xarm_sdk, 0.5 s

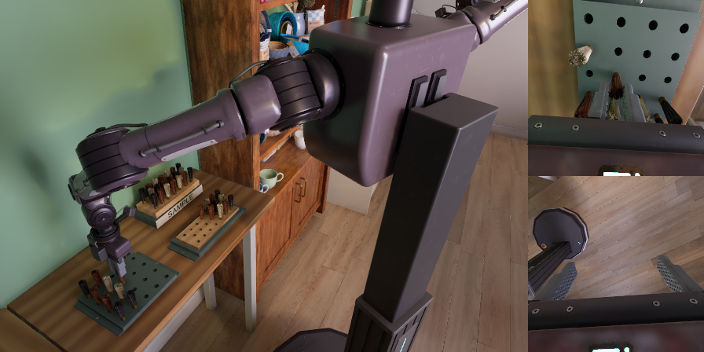R 192 -589 491, 0 0 -100, 0 -100 0, 110. L 413 507 72, 0 0 -100, -92 -39 0, 18. Base. Camera -357 597 839, 65 -51 -56, -61 -79 1
right.set_servo_cartesian([192.2, -588.5, 490.8, -180.0, 0.1, 0.0])
right.set_gripper_position(850)
left.set_servo_cartesian([413.0, 507.2, 71.9, 179.9, 0.1, -67.3])
left.set_gripper_position(138)
base.move(0.0, 0.0, 0.0)

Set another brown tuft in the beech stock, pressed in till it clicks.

right.set_servo_cartesian([192.0, -588.4, 490.9, -179.9, 0.2, 0.0])
left.set_servo_cartesian([414.5, 493.5, 112.1, 179.9, 0.1, -67.3])
left.set_gripper_position(0)
base.move(0.1, 0.0, 0.0)
